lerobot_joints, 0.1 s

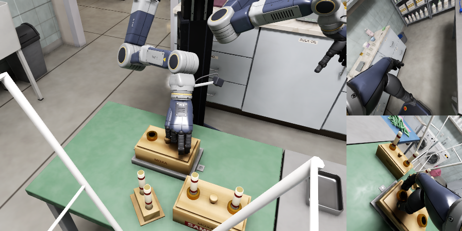R joints 32 32 -57 90 4 -79 40, 557 -170 94, -1 0 -100, 98 -21 -1, 41, tips 15 18 124, 23 75 125, 7 75 125, -10 40 65, -22 40 58. L joints -43 66 65 98 -96 -93 51, 447 316 256, 4 -2 -100, 20 -98 3, 96, tips 15 12 123, 21 -106 124, 4 -106 125, -13 -107 122, -28 -104 102. Torso joints 657. Base. Camera 1086 -282 682, -74 11 -66, 14 99 1
{"right_j1.pos": 32.0, "right_j2.pos": 32.4, "right_j3.pos": -56.8, "right_j4.pos": 90.0, "right_j5.pos": 4.1, "right_j6.pos": -78.9, "right_j7.pos": 39.8, "right_grip.pos": 43, "right_thumb_x.pos": 15.0, "right_thumb_y.pos": 18.4, "right_thumb_z.pos": 124.3, "right_index_x.pos": 23.5, "right_index_y.pos": 74.8, "right_index_z.pos": 125.0, "right_middle_x.pos": 6.6, "right_middle_y.pos": 75.1, "right_middle_z.pos": 124.8, "right_ring_x.pos": -9.8, "right_ring_y.pos": 39.9, "right_ring_z.pos": 65.1, "right_little_x.pos": -22.0, "right_little_y.pos": 40.1, "right_little_z.pos": 58.2, "left_j1.pos": -43.5, "left_j2.pos": 66.4, "left_j3.pos": 65.1, "left_j4.pos": 97.6, "left_j5.pos": -95.8, "left_j6.pos": -93.5, "left_j7.pos": 51.2, "left_grip.pos": 100, "left_thumb_x.pos": 15.0, "left_thumb_y.pos": 12.0, "left_thumb_z.pos": 123.1, "left_index_x.pos": 21.1, "left_index_y.pos": -105.7, "left_index_z.pos": 124.2, "left_middle_x.pos": 4.0, "left_middle_y.pos": -106.2, "left_middle_z.pos": 125.3, "left_ring_x.pos": -12.6, "left_ring_y.pos": -106.9, "left_ring_z.pos": 121.5, "left_little_x.pos": -28.2, "left_little_y.pos": -104.4, "left_little_z.pos": 102.2, "t1.pos": 656.9, "forward.pos": 0.0, "left.pos": 0.0, "turn_left.pos": 0.0}

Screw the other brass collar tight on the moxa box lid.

{"right_j1.pos": 40.7, "right_j2.pos": 34.1, "right_j3.pos": -58.9, "right_j4.pos": 89.3, "right_j5.pos": 24.1, "right_j6.pos": -69.8, "right_j7.pos": 9.7, "right_grip.pos": 43, "right_thumb_x.pos": 14.6, "right_thumb_y.pos": 18.2, "right_thumb_z.pos": 124.3, "right_index_x.pos": 23.5, "right_index_y.pos": 74.8, "right_index_z.pos": 124.9, "right_middle_x.pos": 6.6, "right_middle_y.pos": 74.9, "right_middle_z.pos": 124.7, "right_ring_x.pos": -9.9, "right_ring_y.pos": 40.0, "right_ring_z.pos": 65.3, "right_little_x.pos": -21.2, "right_little_y.pos": 39.1, "right_little_z.pos": 60.0, "left_j1.pos": -43.5, "left_j2.pos": 66.3, "left_j3.pos": 65.2, "left_j4.pos": 97.5, "left_j5.pos": -95.7, "left_j6.pos": -93.4, "left_j7.pos": 51.3, "left_grip.pos": 100, "left_thumb_x.pos": 15.0, "left_thumb_y.pos": 12.0, "left_thumb_z.pos": 123.1, "left_index_x.pos": 21.1, "left_index_y.pos": -105.7, "left_index_z.pos": 124.2, "left_middle_x.pos": 4.0, "left_middle_y.pos": -106.2, "left_middle_z.pos": 125.3, "left_ring_x.pos": -12.6, "left_ring_y.pos": -106.9, "left_ring_z.pos": 121.5, "left_little_x.pos": -28.2, "left_little_y.pos": -104.4, "left_little_z.pos": 102.2, "t1.pos": 657.1, "forward.pos": -0.1, "left.pos": 0.1, "turn_left.pos": 0.0}
